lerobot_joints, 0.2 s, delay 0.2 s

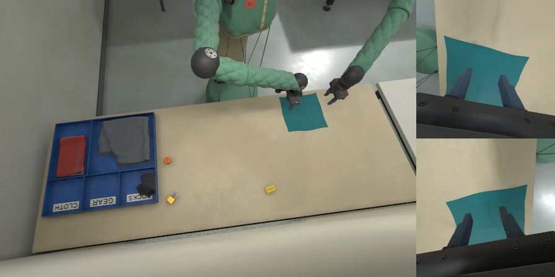R joints 102 26 -118 111 -89 59 6, 676 22 127, 2 10 -99, -98 22 0, 50. L joints 104 49 -122 109 -84 63 -47, 727 249 128, -3 -10 -99, 98 -21 0, 50. Torso joints 716. Base. Camera 1153 -619 1237, -36 11 -93, 33 94 -2
{"right_j1.pos": 101.8, "right_j2.pos": 25.5, "right_j3.pos": -118.1, "right_j4.pos": 111.2, "right_j5.pos": -89.0, "right_j6.pos": 58.7, "right_j7.pos": 5.6, "right_grip.pos": 45, "left_j1.pos": 104.2, "left_j2.pos": 49.3, "left_j3.pos": -122.4, "left_j4.pos": 109.4, "left_j5.pos": -83.9, "left_j6.pos": 62.6, "left_j7.pos": -47.1, "left_grip.pos": 45, "t1.pos": 716.1, "forward.pos": 0.0, "left.pos": 0.0, "turn_left.pos": 0.0}

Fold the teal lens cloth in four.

{"right_j1.pos": 99.2, "right_j2.pos": 23.7, "right_j3.pos": -119.4, "right_j4.pos": 109.1, "right_j5.pos": -91.1, "right_j6.pos": 57.9, "right_j7.pos": 6.1, "right_grip.pos": 45, "left_j1.pos": 101.9, "left_j2.pos": 48.1, "left_j3.pos": -124.0, "left_j4.pos": 108.2, "left_j5.pos": -86.5, "left_j6.pos": 60.2, "left_j7.pos": -46.4, "left_grip.pos": 45, "t1.pos": 718.2, "forward.pos": 0.0, "left.pos": -0.1, "turn_left.pos": 0.0}
